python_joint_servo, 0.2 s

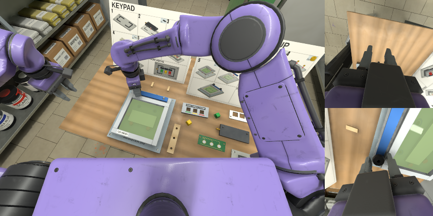R joints 125 -18 47 76 -16 -68 160, 453 118 942, 0 0 -100, -98 -21 0, 42. L joints 162 90 27 124 53 121 -115, 389 375 1012, 0 0 -100, 95 -30 0, 36. Torso joints 753. Base. Head 0 64. Camera 112 0 1448, 44 0 -90, 0 -100 0
right.servo_j([2.180, -0.307, 0.829, 1.324, -0.284, -1.195, 2.784])
right.gripper.move(0.042)
left.servo_j([2.834, 1.579, 0.474, 2.164, 0.926, 2.120, -2.010])
left.gripper.move(0.036)
torso.move(0.753)
base.move(0.000, 0.000, 0.000)
head.move(-0.001, 1.118)

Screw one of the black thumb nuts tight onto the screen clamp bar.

right.servo_j([2.095, -0.240, 0.927, 1.323, -0.434, -1.266, 2.331])
left.servo_j([2.833, 1.575, 0.472, 2.164, 0.930, 2.116, -2.007])
head.move(0.000, 1.117)
